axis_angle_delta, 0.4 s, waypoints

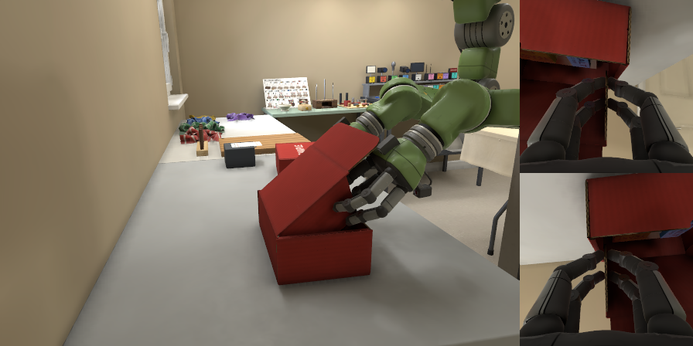R 458 -115 117, 79 0 -61, 4 100 6, 2, tips 18 -9 147, 18 8 147, -18 8 146, -18 -10 147. L 464 98 117, 78 0 -63, -7 99 -8, 0, tips 18 6 146, 18 -6 146, -18 -6 146, -18 6 146. Base. Camera 674 624 346, -13 -95 -28, -99 14 -4

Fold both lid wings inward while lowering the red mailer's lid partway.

right position: -3.3 -0.4 2.7; rotation: -0.85 -0.16 0.51 2.1; gripper: 3.3; thumb: 0.0 -1.8 -0.1; index: 0.0 1.4 0.1; middle: 0.0 1.4 0.0; ring: 0.0 -1.6 -0.1
left position: -0.1 0.0 0.0; rotation: 0.81 -0.57 -0.16 0.2; thumb: 0.0 -2.2 -1.3; index: 0.0 3.1 -2.1; middle: 0.0 3.0 -1.9; ring: 0.0 -3.0 -1.8
base: 0.0 0.0 0.0
